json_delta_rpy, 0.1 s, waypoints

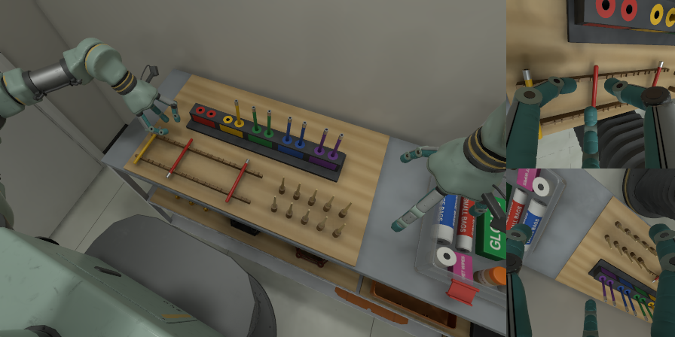R 460 -348 1092, 0 0 -100, -13 99 0, 142, tips 0 -82 147, 71 41 147, -71 41 147. L 482 303 917, 12 -39 -91, 57 -72 39, 40, tips 0 28 147, 24 -14 147, -24 -14 147. Base. Camera 161 -168 1565, 40 24 -89, 45 -89 -4

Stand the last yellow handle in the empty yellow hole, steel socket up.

{"right": {"position": {"x": 0.3, "y": 0.0, "z": -0.1}, "rotation": {"roll": 0.2, "pitch": 0.4, "yaw": 0.1}}, "left": {"position": {"x": -44.6, "y": 62.4, "z": -38.6}, "rotation": {"roll": 22.5, "pitch": 7.1, "yaw": 27.1}, "thumb": {"thumb_x": 0.0, "thumb_y": -0.6, "thumb_z": 0.0}, "index": {"index_x": 0.0, "index_y": 0.6, "index_z": -0.2}, "middle": {"middle_x": 0.4, "middle_y": 0.0, "middle_z": -0.1}}, "base": {"forward": 0.1, "left": 0.1, "turn_left": 0.0}}
